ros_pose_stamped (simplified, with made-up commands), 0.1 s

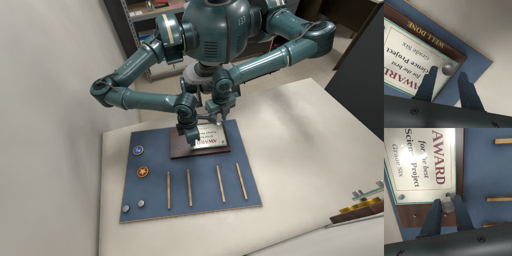R 389 -240 90, 0 1 -100, 100 0 0, 21. L 325 -96 91, 0 0 -100, -15 99 0, 35. Base. Camera 757 -296 685, -58 10 -81, 28 96 -8
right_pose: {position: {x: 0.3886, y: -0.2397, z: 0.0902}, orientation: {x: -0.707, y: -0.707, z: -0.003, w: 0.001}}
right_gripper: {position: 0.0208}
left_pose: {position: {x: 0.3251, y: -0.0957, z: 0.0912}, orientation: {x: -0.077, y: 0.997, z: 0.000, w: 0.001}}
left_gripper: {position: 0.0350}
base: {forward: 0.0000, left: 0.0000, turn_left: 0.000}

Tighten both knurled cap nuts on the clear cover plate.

right_pose: {position: {x: 0.3886, y: -0.2397, z: 0.0802}, orientation: {x: -0.707, y: -0.707, z: -0.003, w: 0.001}}
right_gripper: {position: 0.0000}
left_pose: {position: {x: 0.3253, y: -0.0957, z: 0.0912}, orientation: {x: -0.078, y: 0.997, z: 0.000, w: 0.001}}
base: {forward: -0.0002, left: 0.0000, turn_left: 0.000}
